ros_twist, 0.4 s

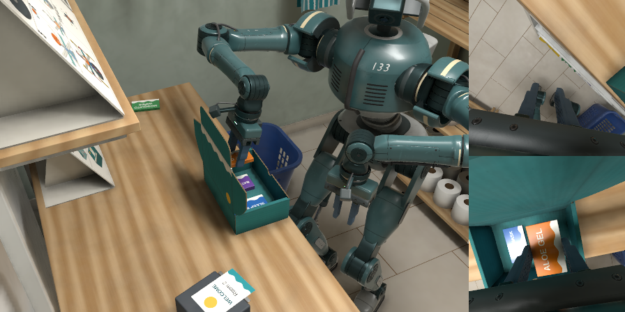R 486 -119 977, 23 -9 -97, -36 -93 1, 49. L 429 197 934, 8 0 -100, 15 -99 2, 28. Base. Camera 1215 625 1840, -54 -55 -64, -71 71 -2

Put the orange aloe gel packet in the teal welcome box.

right_twist: {linear: {x: 0.000, y: 0.004, z: -0.171}, angular: {x: 0.00, y: 0.00, z: 0.00}}
right_gripper: {position: 0.043}
left_twist: {linear: {x: 0.000, y: 0.000, z: 0.000}, angular: {x: 0.00, y: 0.00, z: 0.00}}
left_gripper: {position: 0.028}
cmd_vel: {linear: {x: 0.000, y: 0.000}, angular: {z: 0.000}}
